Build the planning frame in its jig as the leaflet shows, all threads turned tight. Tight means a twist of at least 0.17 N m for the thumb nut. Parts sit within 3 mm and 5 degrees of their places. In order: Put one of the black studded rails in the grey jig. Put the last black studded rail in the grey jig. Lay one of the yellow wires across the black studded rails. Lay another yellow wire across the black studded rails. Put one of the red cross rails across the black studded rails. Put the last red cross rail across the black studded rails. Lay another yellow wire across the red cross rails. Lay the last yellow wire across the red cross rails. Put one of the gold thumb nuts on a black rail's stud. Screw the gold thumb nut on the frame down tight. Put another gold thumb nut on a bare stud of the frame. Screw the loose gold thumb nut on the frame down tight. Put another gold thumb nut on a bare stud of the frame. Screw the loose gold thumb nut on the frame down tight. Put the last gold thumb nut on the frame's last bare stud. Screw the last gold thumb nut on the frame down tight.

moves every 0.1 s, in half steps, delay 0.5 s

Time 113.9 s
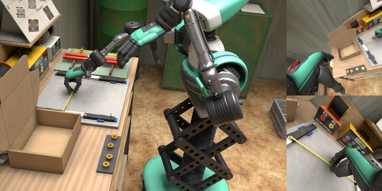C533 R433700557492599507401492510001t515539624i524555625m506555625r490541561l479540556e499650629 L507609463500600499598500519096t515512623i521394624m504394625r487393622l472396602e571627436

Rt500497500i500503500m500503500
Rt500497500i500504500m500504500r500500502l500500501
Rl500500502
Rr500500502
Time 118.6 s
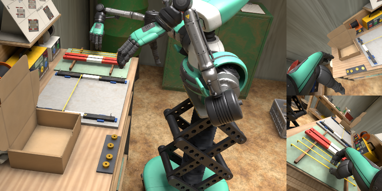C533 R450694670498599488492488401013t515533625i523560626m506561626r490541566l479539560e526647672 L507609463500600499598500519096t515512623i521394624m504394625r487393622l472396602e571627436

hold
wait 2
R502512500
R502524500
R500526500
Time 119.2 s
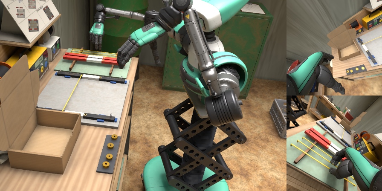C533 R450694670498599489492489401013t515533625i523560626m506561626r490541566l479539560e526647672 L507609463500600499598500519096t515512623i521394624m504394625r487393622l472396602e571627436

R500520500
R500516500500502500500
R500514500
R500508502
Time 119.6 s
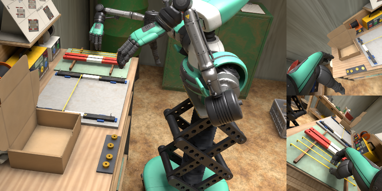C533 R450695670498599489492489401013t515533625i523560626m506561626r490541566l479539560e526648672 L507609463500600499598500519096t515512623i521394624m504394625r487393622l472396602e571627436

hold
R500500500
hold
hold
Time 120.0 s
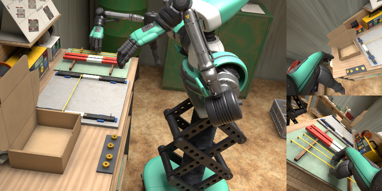C533 R450700670498599489492488401013t515533625i523560626m506561626r490541566l479539560e526649672 L507609463500600499598500519096t515512623i521394624m504394625r487393622l472396602e571627436

hold
Rt500505500i500495500m500495500
Rt500506500
R502500500t500506500i500494500m500494500
Rt500506500i500494500m500494500
R500500500t500503499i500497499m500499499
Rt500504498m500499498r500500499l500500499
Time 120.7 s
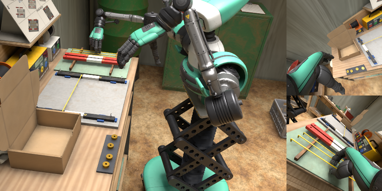C533 R450701670498599489492488401013t515533625i523560626m506561626r490541566l479539560e525650671 L507609463500600499598500519096t515512623i521394624m504394625r487393622l472396602e571627436

Rr500500497l500500498
Rl500500497
Rt501504499i500499500r500500497
hold
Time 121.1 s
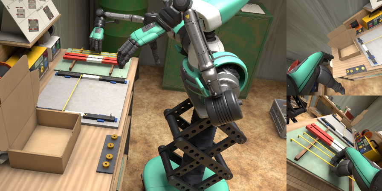C533 R450701670498599489492489401002t515538625i524555626m506555626r490541566l479539560e526650672 L507609463500600499598500519096t515512623i521394624m504394625r487393622l472396602e571627436

hold
hold
hold
hold
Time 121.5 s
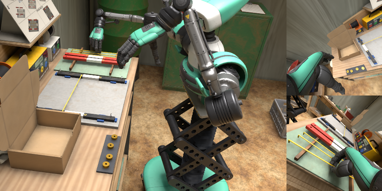C533 R450701670498599489492489401001t515539624i524554625m506555625r490541564l479540558e526650671 L507609463500600499598500519096t515512623i521394624m504394625r487393622l472396602e571627436

R500488500
R500478500
R500472500
R502476500i499497499m500499500l500500499
R502486500
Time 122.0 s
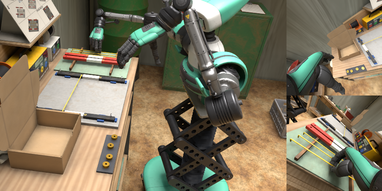C533 R450701670498599489492489401001t515539624i524555626m506555625r490540562l479540556e526650671 L507609463500600499598500519096t515512623i521394624m504394625r487393622l472396602e571627436

R500494500
hold
hold
hold
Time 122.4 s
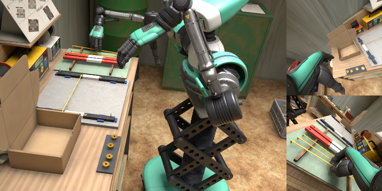C533 R450698670498599489492489401001t515539624i524555626m506555625r490540562l479540556e526649672 L507609463500600499598500519096t515512623i521394624m504394625r487393622l472396602e571627436

R500470494504502500500
R499446482506508500500
R499456460506520502500
R499480436504532502500
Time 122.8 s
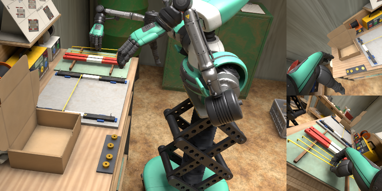C533 R450696670498599489492489401001t515539624i524554626m506556625r490540562l478540556e526648672 L507609463500600499598500519096t515512623i521394624m504394625r487393622l472396602e571627436

R503494426500538500500
R502498424498538500500
R500500422498538500500
R500500422498538500500
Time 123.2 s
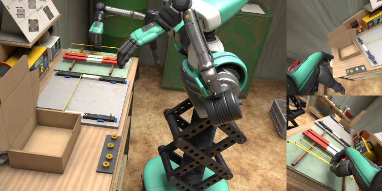C533 R449690669498600491489491401001t515539624i524554626m506556625r490540562l478540556e528646674 L507609463500600499598500519096t515512623i521394624m504394625r487393622l472396602e571627436

R502500422500538500500
R502500422500538500500
R500500422498538500500
R500498424498538500500
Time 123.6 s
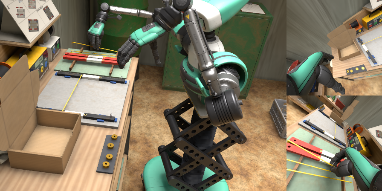C533 R449688654496600494464493407001t515539624i524554626m506556625r490540562l478540556e540645681 L507609463500600499598500519096t515512623i521394624m504394625r487393622l472396602e571627436

R500498424500538500500
R500498424500538500500e481498493
R502498422498538500500e471496488
R502498420498538502500e463502483
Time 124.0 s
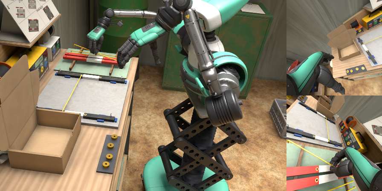C533 R449688637495600495439493421001t515539624i524554626m506556625r490540562l478540556e545643683 L507609463500600499598500519096t515512623i521394624m504394625r487393622l472396602e571627436

R504502415500538502500e452512475
R505500409500538500500
R511500403500538500500
R515502399500538500500
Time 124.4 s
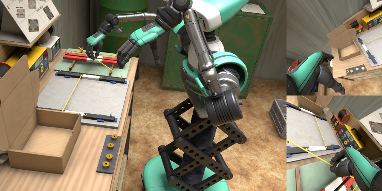C533 R449688620494600497420493441001t515539624i524554626m506556625r490540562l478540556e543644682 L507609463500600499598500519096t515512623i521394624m504394625r487393622l472396602e571627436

R516502397500536500500
R518504394500532500500e420510418
R520504396500532500500e423506405
R521504398500532500500e430508397
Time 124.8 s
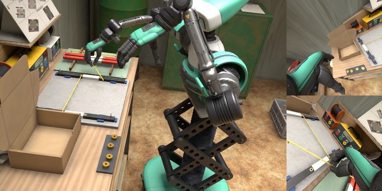C533 R450688602493600498407492465001t515539624i524554626m506556625r490540562l478540556e532645677 L507609463500600499598500519096t515512623i521394624m504394625r487393622l472396602e571627436

R519510404500528500500e444512398
R516516417500522502500e459512407
R512530441500514502500
R505538466
